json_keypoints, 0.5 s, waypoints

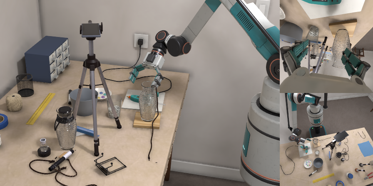R 631 -196 147, 27 70 -66, -93 37 2, 116. Camera 300 1512 1017, 17 -87 -47, -98 -21 3
{"arm": {"points": [598.8, -280.6, 226.3, 694.3, -221.7, 146.3, 568.5, -171.1, 148.4]}}

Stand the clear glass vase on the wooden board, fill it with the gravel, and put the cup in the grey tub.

{"arm": {"points": [658.7, -230.7, 241.9, 749.7, -205.0, 146.9, 652.1, -135.8, 147.5]}}
